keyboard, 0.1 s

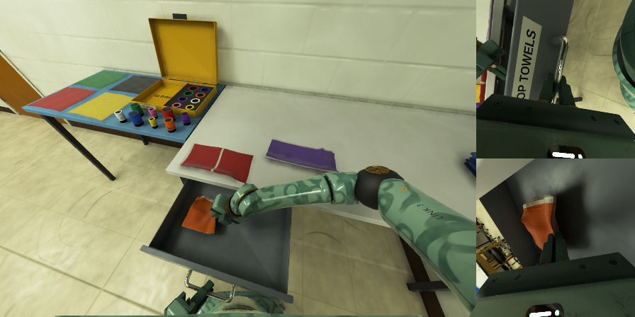R -81 571 229, -54 83 15, 80 56 -22, 4. L -86 602 21, 55 51 66, -14 84 -53, 12. Base. Head 0 49. Camera 1299, 0 75 66, 100 0 0

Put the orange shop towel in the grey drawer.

R> d1 f2 x4 L> x12
